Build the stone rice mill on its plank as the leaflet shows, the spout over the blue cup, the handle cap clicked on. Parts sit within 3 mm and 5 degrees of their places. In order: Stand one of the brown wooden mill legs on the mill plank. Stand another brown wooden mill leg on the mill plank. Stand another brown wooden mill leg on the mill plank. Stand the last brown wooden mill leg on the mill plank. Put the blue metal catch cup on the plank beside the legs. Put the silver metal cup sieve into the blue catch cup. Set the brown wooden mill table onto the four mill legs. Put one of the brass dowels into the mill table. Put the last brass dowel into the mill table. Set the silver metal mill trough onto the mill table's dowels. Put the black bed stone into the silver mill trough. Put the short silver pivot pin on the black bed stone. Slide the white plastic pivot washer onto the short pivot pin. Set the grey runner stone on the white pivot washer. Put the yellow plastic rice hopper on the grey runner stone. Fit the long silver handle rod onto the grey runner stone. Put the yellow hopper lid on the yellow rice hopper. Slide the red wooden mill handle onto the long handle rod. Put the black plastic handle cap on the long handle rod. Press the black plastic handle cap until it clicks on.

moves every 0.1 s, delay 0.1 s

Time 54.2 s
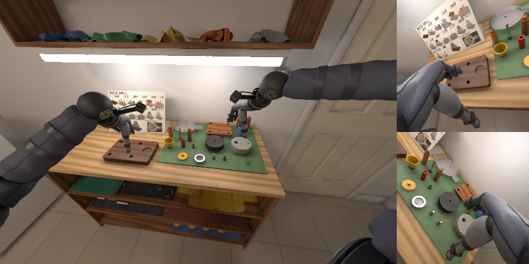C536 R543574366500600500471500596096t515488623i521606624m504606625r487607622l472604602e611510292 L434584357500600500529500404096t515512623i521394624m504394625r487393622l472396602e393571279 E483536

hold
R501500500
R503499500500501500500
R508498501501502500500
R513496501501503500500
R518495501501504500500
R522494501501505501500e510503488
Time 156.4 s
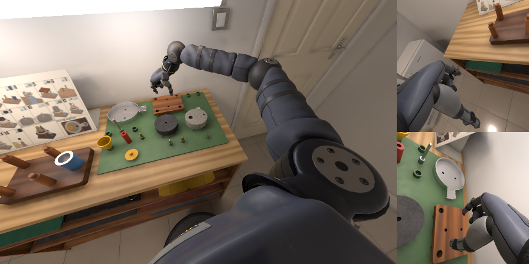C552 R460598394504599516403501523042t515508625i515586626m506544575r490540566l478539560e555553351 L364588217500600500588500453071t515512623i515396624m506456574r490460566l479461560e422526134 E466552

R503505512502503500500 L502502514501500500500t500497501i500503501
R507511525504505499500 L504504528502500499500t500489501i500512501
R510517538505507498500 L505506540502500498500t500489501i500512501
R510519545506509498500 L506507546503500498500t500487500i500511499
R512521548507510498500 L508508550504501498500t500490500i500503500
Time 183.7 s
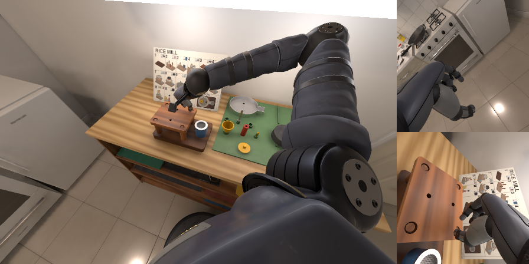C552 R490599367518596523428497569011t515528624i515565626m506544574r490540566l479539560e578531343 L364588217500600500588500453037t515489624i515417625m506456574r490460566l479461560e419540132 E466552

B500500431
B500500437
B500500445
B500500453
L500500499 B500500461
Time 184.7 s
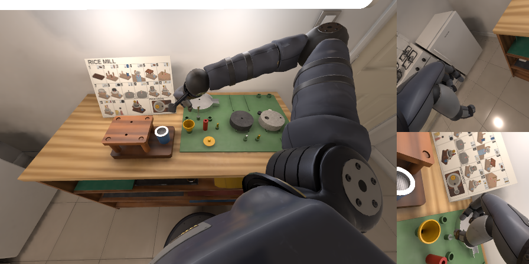C552 R490599367518596523428497569011t515528624i515565626m506544574r490540566l479539560e577531343 L364588217500600500588500453037t515489624i515417625m506456574r490460566l479461560e420540132 E466552

R500500500
hold
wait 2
R514502497499498501500
R529504494498495502500e540518485
R543505491497493502500e555530475
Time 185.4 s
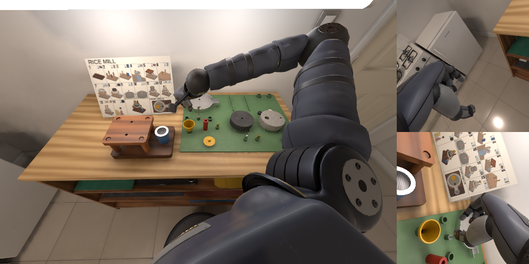C552 R496600366516596522426497567011t515528624i515565626m506544574r490540566l479539560e586535340 L364588217501600500588500453037t515489624i515417625m506456574r490460566l479461560e421540132 E466552

R550506489496492502500e562531464
R554507489495492503500
R553506488495491503500
R553507488495491502500
R553507488496491502500
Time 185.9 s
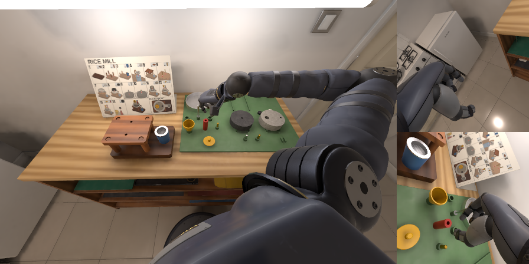C552 R520603360509598517417497556011t515528624i515565626m506544574r490540566l479539560e616554314 L364587217500600500588500453037t515489624i515417625m506456574r490460566l479461560e420540132 E466552

R554507489495491502500
R554508489495491501500
R554507489495491501500
R554507489495491501500e507520453
R554508489495491500500e503517460
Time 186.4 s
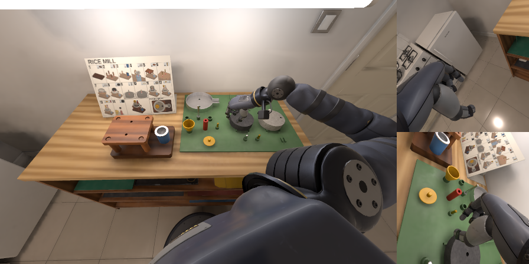C552 R551607353502600509409498541011t515528624i515565626m506544574r490540566l479539560e626570283 L364587217500600500588500453037t515489624i515417625m506456574r490460566l479461560e420540132 E466552

R553509490495491500500e501512468
R551513490494491500500e500508475
R545518491495492500500e499506482
R531521495496494500500
R517520497497496499500
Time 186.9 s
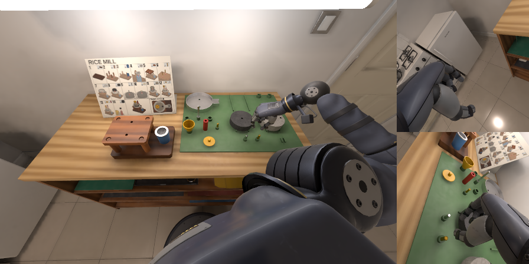C552 R575615348499600502404499528011t515528624i515565626m506544574r490540566l479539560e626575270 L364588217500600500588500453037t515489624i515417625m506456574r490460566l479461560e420540132 E466552

R506512499
R501504500
R500501500500500500500
hold
hold
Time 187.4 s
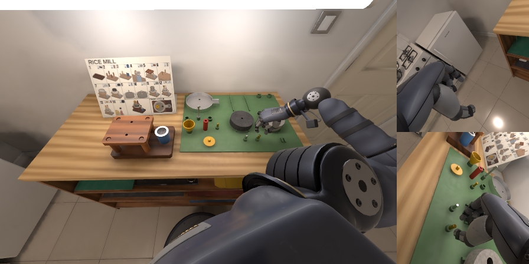C552 R577619347500600500403500526011t515528624i515565626m506544574r490540566l479539560e626575270 L364588217500600500588500453037t515489624i515417625m506456574r490460566l479461560e420540132 E466552

hold
R499510501
R499519501
R500520501
R500515501e499504500
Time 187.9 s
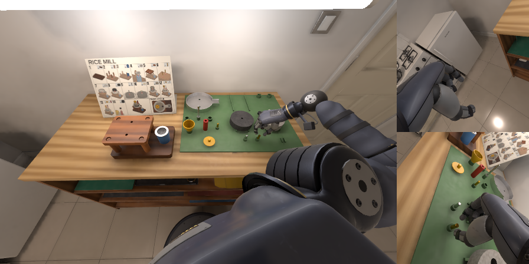C552 R576624347500600500403500526011t515528624i515565626m506544574r490540566l479539560e626576270 L364588217500600500588500453037t515489624i515417625m506456574r490460566l479461560e420540132 E466552

R500508500e499504500
Re499503500
hold
hold
hold
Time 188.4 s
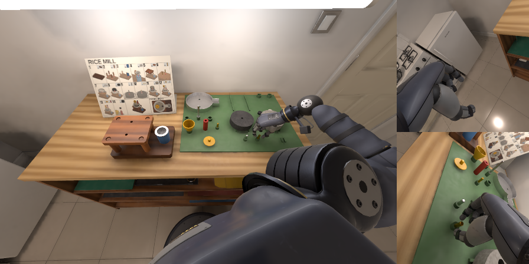C552 R576627347500600500403500526011t515528624i515565626m506544574r490540566l479539560e625577270 L364588217500600500588500453037t515489624i515417625m506456574r490460566l479461560e420540132 E466552

Rt500505500i500495500
hold
Rt500505500i501494500
Rt500505500i501494500
Rt500504500i501494500
Rt500505500i501494500
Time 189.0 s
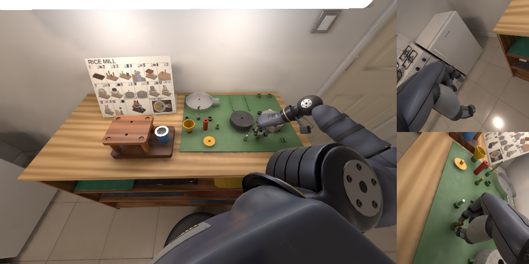C552 R576627347500600500403500526000t515535625i516557626m506543574r490540566l479539560e625577270 L364588217500600500588500453037t515489624i515417625m506456574r490460566l479461560e420540132 E466552

Rt500503499i500496499
Rt501508497i501492496m500500498r500500498l500500498
Rt501513495i502487494m500500497r500500497
Rm500500497r500500497l501500497
Rt501513496m500500497r500500497
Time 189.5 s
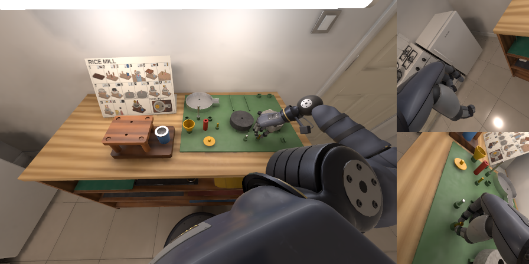C552 R576627347500600500403500526000t515536624i516556625m506544571r490540563l479539557e625577270 L364588217500600500588500453037t515489624i515417625m506456574r490460566l479461560e420540132 E466552

Rm500500497r500500497l501501497
Rm500500497r500500497
Rm500500497r500500497l500500498
Rm500500497r500501497l500500498
R500494500
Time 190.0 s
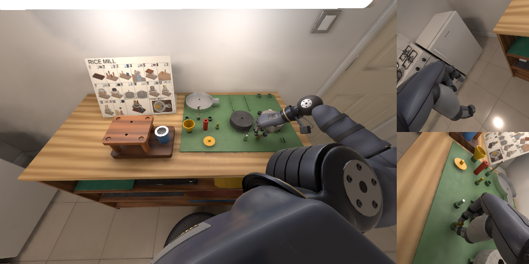C552 R576626347500600500403500526000t515536624i516556625m506544567r490541559l479540553e625577270 L364588217500600500588500453037t515489624i515417625m506456574r490460566l479461560e420540132 E466552

R499485500m500500497r500501498l500501498
R492476501
R480469501
R467471501t502513496m500501498r499501499l500501499e500494518
R455478502e499494526
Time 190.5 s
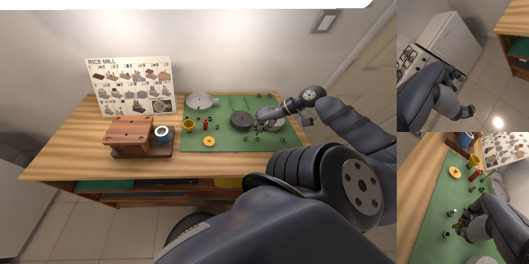C552 R569614348500600500403500526000t515536624i516556625m507544564r490541557l478541552e626574274 L364588217500600500588500453037t515489624i515417625m506456574r490460566l479461560e420540132 E466552

R449485503e499491531
R447489502r500501499e497487536
R447491502500500501500e495483539
R446492502e493480542
R446493502e489479545
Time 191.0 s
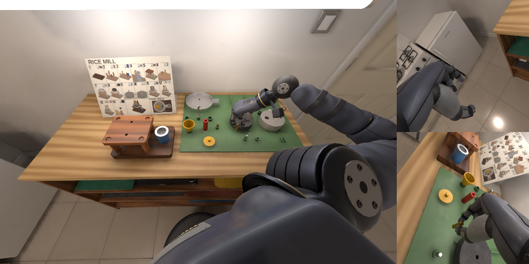C552 R538608349500600500403500526000t515536624i516556625m507545563r490543556l478542551e624566294 L364588217500600500588500453037t515489624i515417625m506456574r490460566l479461560e420540132 E466552

R446493502
R446492502
R446493502501501502500
R446493502
R446493502
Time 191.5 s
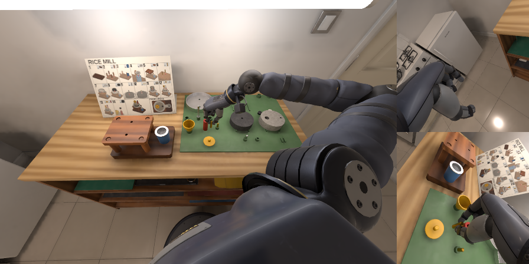C552 R512605350499600500404499526000t515536624i516556625m507545563r490543556l478542551e611550321 L364588217500600500588500453037t515489624i515417625m506456574r490460566l479461560e420540132 E466552

R446492503
R446492503
R446492503
R446492503
R446492503
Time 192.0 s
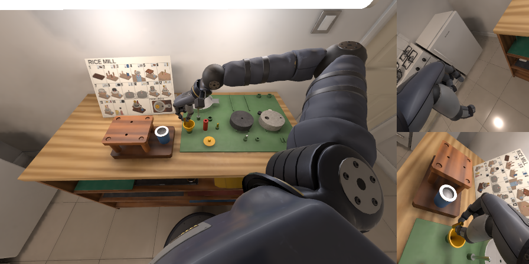C552 R480600352499600500404499526000t515536624i516556625m507545563r490543556l478542551e585537341 L364588217500600500588500453037t515489624i515417625m506456574r490460566l479461560e420540132 E466552

R446493502500500502500
R446492502
R447492502e448489511
R447492503501500501500e447490507
R447492503e448494504
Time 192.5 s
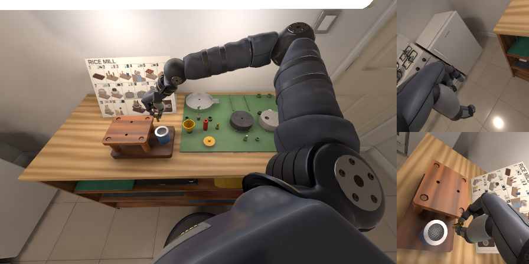C552 R451596353497600500404497526000t515536624i516556625m507545563r490543556l478542551e557531348 L364588217500600500588500453037t515489624i515417625m506456574r490460566l479461560e420540132 E466552

R448493502e450497501
R450494502e452500499
R458499502501500501500e461504498
R472507502e473506498
R486508502e486506499
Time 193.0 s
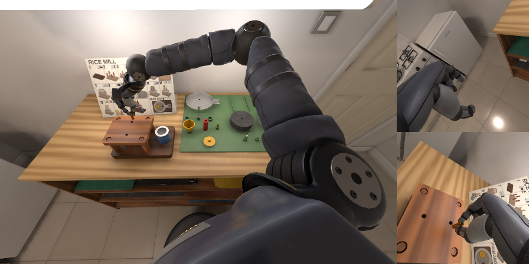C552 R430596354497600501404497526000t515536624i516556625m507545563r490543556l478542551e534532348 L364588217500600500588500453037t515489624i515417625m506456574r490460566l479461560e420540132 E466552

R496505501e494501499
Re500500500
R500499500
hold
hold
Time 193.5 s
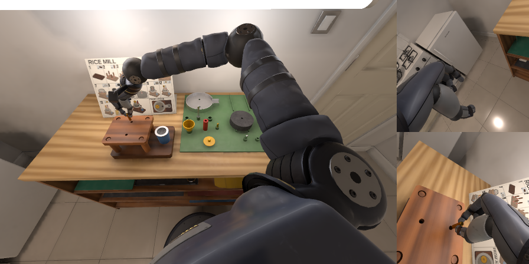C552 R429597354497600501404497526000t515536624i516556625m507545563r490543556l478542551e532533348 L364588217500600500588500453037t515489624i515417625m506456574r490460566l479461560e420540132 E466552

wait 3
R501500500
R501501499
R501502497500500499500
R502502497500500498500
R502502497501500498500
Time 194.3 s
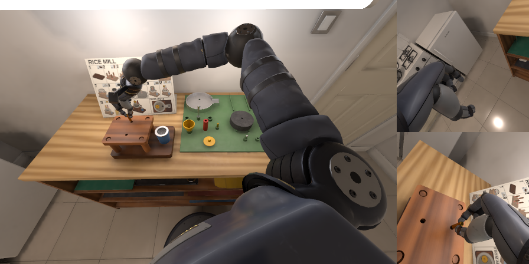C552 R429598353498600501404498526000t515536624i516556625m507545563r490543556l478542551e532532348 L364588217500600500588500453037t515489624i515417625m506456574r490460566l479461560e420540132 E466552

R500503499
R499505501
R499506502
R500505501
R501504499
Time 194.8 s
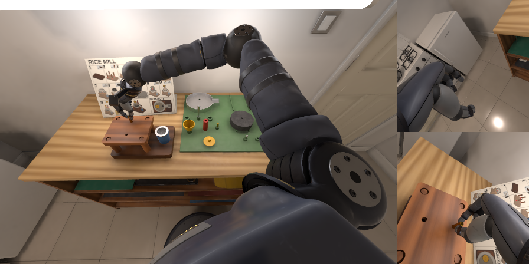C552 R429600353499600502404498526000t515536624i516556625m507545563r490543556l478542551e531533348 L364588217500600500588500453037t515489624i515417625m506456574r490460566l479461560e420540132 E466552

R501505499
R500505500
R500505500
R500504500
R500504500
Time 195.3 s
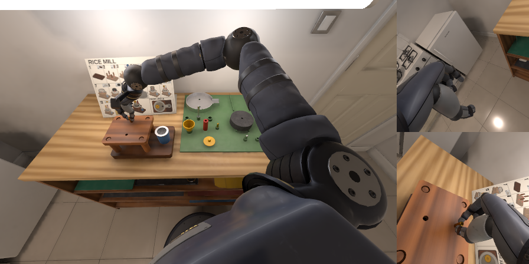C552 R429603353499600502404498526000t515536624i516556625m507545563r490543556l478542551e531534348 L364588217500600500588500453037t515489624i515417625m506456574r490460566l479461560e420540132 E466552

R500503500
hold
hold
Rt502509497i501492497
Rt500502499i500498499
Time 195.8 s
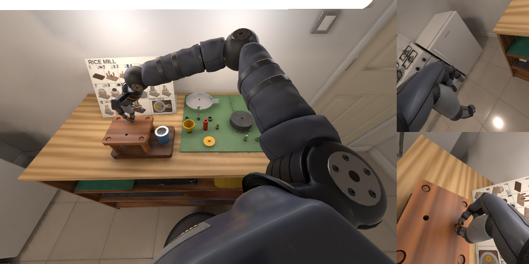C552 R429603353499600502404498526000t515536624i516556625m507545563r490543556l478542551e531535348 L364588217500600500588500453037t515489624i515417625m506456574r490460566l479461560e420540132 E466552

Rt500499500i500501500
Rt500497500i500502500
Rt500497500i499503500
Rt500495500i499506500m500500501r500500501l500500501
Rt500495500i499507500m500498504r500500503l500499504
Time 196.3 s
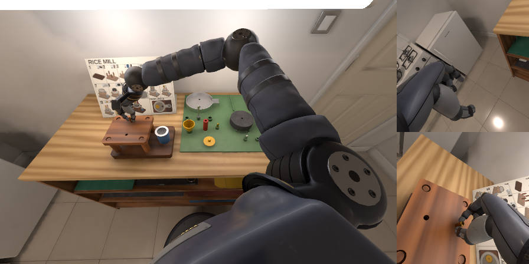C552 R429603353499600502404499526007t515531624i515561625m507545563r490543557l478542552e531535348 L364588217500600500588500453037t515489624i515417625m506456574r490460566l479461560e420540132 E466552

Rm500499504r500499503l500499503
Rm500499507r500498506l501498505
Rr500498505l500500503
Rm500500503r500500504l500500503
Rm500500502r500500502l500500502
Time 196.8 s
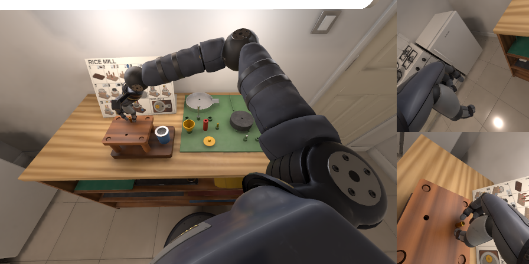C552 R429603353499600502404498526011t515529624i515566625m507543571r490541564l478540557e531535348 L364588217500600500588500453037t515489624i515417625m506456574r490460566l479461560e420540132 E466552

Rm500500502r500500502
hold
Rm499500502l501500501
R501496500r500500501
R501484500l501499501
R506474501500501500500m500501501e508484498
R522473503500504500500
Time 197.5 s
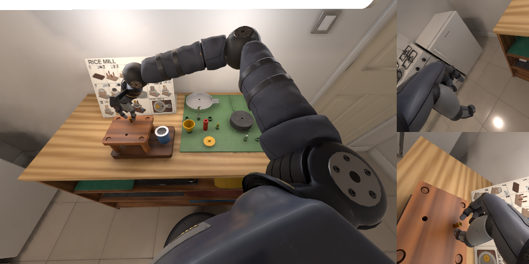C552 R430598353499600502404498527011t515529624i515566625m506543574r490540566l479539560e533532348 L364588217500600500588500453037t515489624i515417625m506456574r490460566l479461560e420540132 E466552

R538480505499506500500
R548493506499507500500
R552505507499508499500e546498500
R552512508500508499500e546501498
R551513507500507499500e547505496
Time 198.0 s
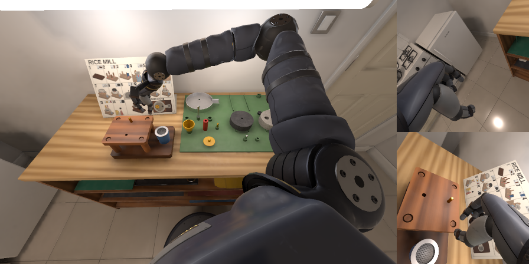C552 R454595356499600501408499539011t515529624i515566625m506544574r490540566l479539560e555528348 L364588217500600500588500453037t515489624i515417625m506456574r490460566l479461560e420540132 E466552

R551514506499507499500e547509494
R552514507499507500500e546512491
R552514508500508500500e548513488
R552514507500508499500e547515485
R551514507499507499500e547515481
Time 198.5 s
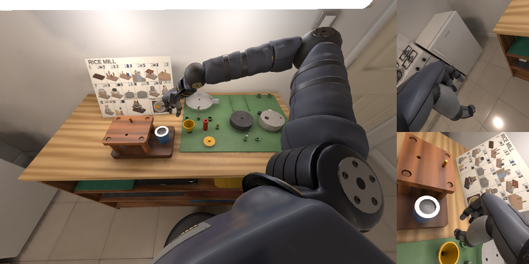C552 R485603360499600501415499553011t515529624i515566625m506544574r490540566l479539560e581535342 L364588217500600500588500453037t515489624i515417625m506456574r490460566l479461560e420540132 E466552

R551514507499507499500
R551513507500507499500
R552514506500508499500
R552514507499508500500
R551514507499507500500
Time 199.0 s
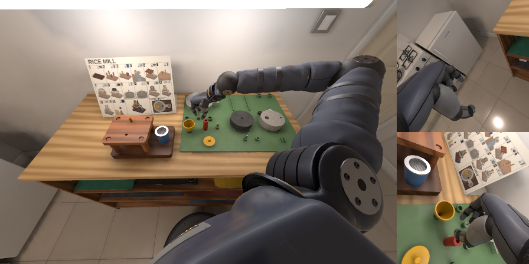C552 R510609364499600500423500563011t515529624i515566625m506544574r490540566l479539560e605546327 L364587217500600500588500453037t515489624i515417625m506456574r490460566l479461560e420540132 E466552

R548514506500507499500
R542515505500506499500
R529516504500505499500
R517516503
R506510502500501500500
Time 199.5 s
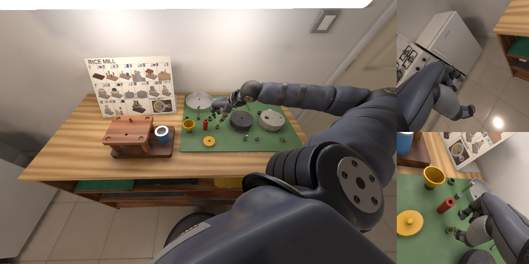C552 R528618366500600500429500570011t515529624i515566625m506544574r490540566l479539560e616555313 L364587217500600500588500453037t515489624i515417625m506456574r490460566l479461560e420540132 E466552

R501503501
hold
hold
R500510500
R500519501
R500520501
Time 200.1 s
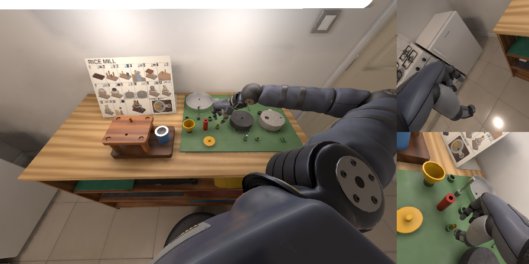C552 R529621366500600500429500571011t515529624i515566625m506544574r490540566l479539560e616554314 L364587217500600500588500453037t515489624i515417625m506456574r490460566l479461560e420540132 E466552

R499515500
R500508499
hold
hold
R500500500
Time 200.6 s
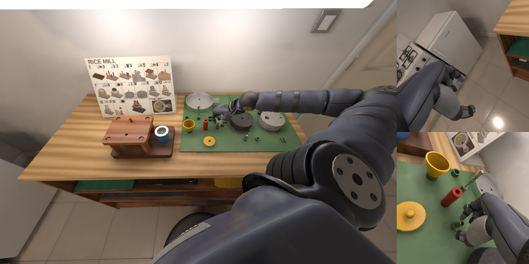C552 R529626366500600500429500571011t515529624i515566625m506544574r490540566l479539560e615554315 L364587217500600500588500453037t515489624i515417625m506456574r490460566l479461560e420540132 E466552

Rt500503500i500496500
Rt500504500i500495500
Rt500504500i500495500
Rt501504500i501494500
Rt501504500i501494500
Rt500503500i501494500
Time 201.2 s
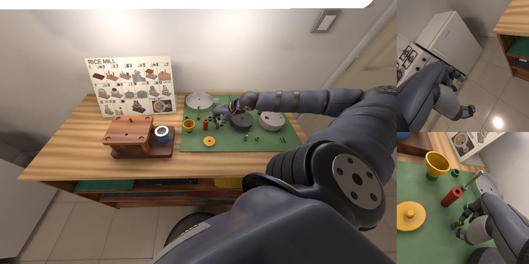C552 R529626366500600500429500571002t515534624i516558626m506544574r490540566l479539560e615554315 L364587217500600500588500453037t515489624i515417625m506456574r490460566l479461560e420540132 E466552

Rt500504500
Rt500503499i500495498
Rt501508497i502491496m500500497r500500497l500500498
Rt501512495i502487494
Ri502488496m500500497r500500497l501500497
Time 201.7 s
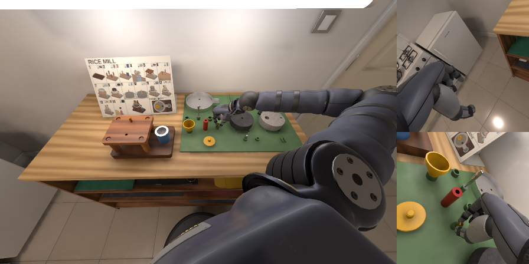C552 R529626366500600500429500571000t515535624i516555625m506544573r490540565l479539559e615554315 L364587217500600500588500453037t515489624i515417625m506456574r490460566l479461560e420540132 E466552

Rt501512496i502488496m500500497r500500497l501501497
Rm500500497r500500497
Rm500500497r500500497l500500498
Rm500500497r500500497l500500498
R500498500
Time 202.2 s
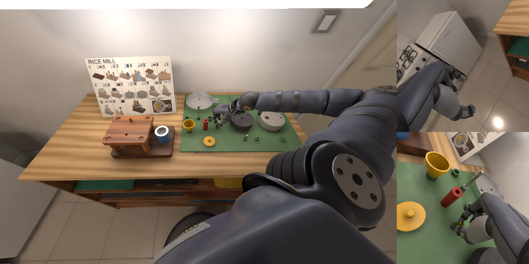C552 R529626366500600500429500571000t515536624i517556626m506544568r490540560l479540555e615554315 L364587217500600500588500453037t515489624i515417625m506456574r490460566l479461560e420540132 E466552

R500490500t502511497m500500497r500501497l500501498
R498480498
R491472491500499500500m500500497l500501498
R481468484500498500500
R471471476500497500500t502512496m500501498r499501499l500501499
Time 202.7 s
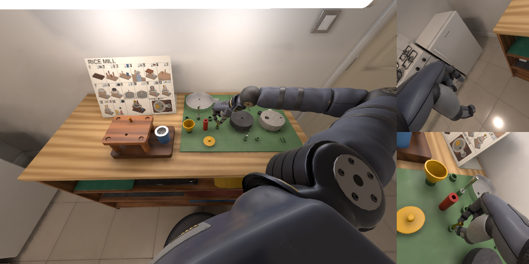C552 R526617364500600500429500570000t515536624i517555625m506544564r490541557l478541552e615554315 L364587217500600500588500453037t515489624i515417625m506456574r490460566l479461560e420540132 E466552

R463477472500497500500
R459482471500497500500
R457486471500496500500r500502499
R455488473500496501500
R454488475500496501500
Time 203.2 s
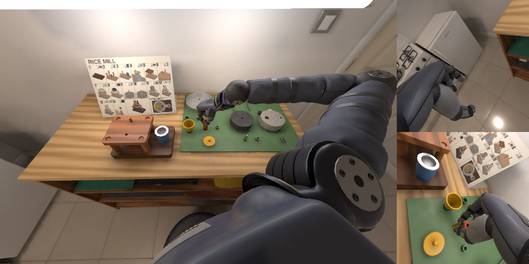C552 R506607349500600501424499565000t515536624i517555626m506545563r490543556l478542551e602546330 L364587217500600500588500453037t515489624i515417625m506456574r490460566l479461560e420540132 E466552

R453488477500497501500
R452488479501496501500
R451488482500496501500
R451488485500496500500
R450488488500497500500
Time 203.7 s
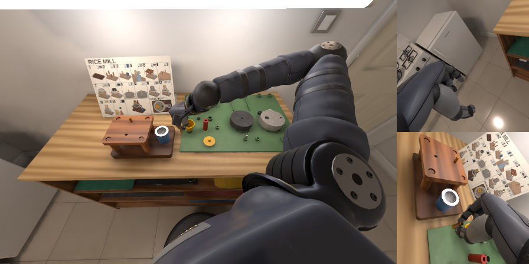C552 R480600338499600501420498560000t515536624i517555626m506545563r490543556l478542551e575538345 L364587217500600500588500453037t515489624i515417625m506456574r490460566l479461560e420540132 E466552

R449488490500497501500e445486512
R449488492501496501500e446487507
R449487494501496501500e449489503
R448488497500497501500e451492500
R448490500500497501500e454495498
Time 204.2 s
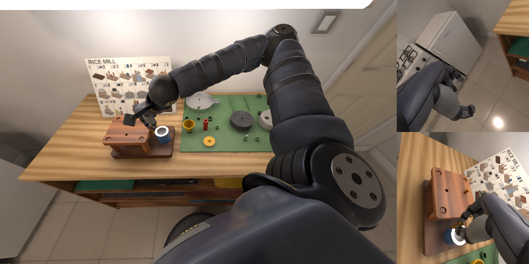C552 R453594334498600501417498555000t515536624i517555626m506545563r490543556l478542551e546532349 L364588217500600500588500453037t515489624i515417625m506456574r490460566l479461560e420540132 E466552

R450495502501496501500e456498496
R455501504501497501500
R468509504500498501500
R483514502
R495511502500499501500
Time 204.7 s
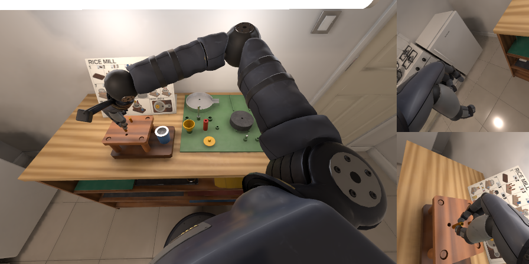C552 R430596335498600501414498551000t515536624i517555626m506545563r490543556l478542551e529534347 L364588217500600500588500453037t515489624i515417625m506456574r490460566l479461560e420540132 E466552

hold
R501500501501500501500
hold
hold
hold
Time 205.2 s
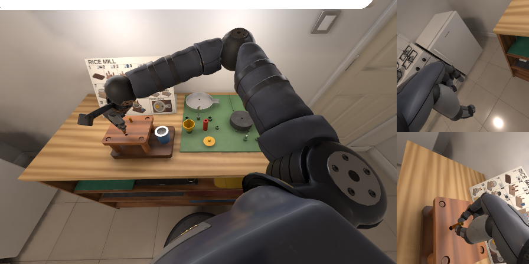C552 R429597336497600502414496550000t515536624i517555626m506545563r490543556l478542551e528535348 L364588217500600500588500453037t515489624i515417625m506456574r490460566l479461560e420540132 E466552

R501502499
R501503498500500499500
R500504498
R500503498
R500504500
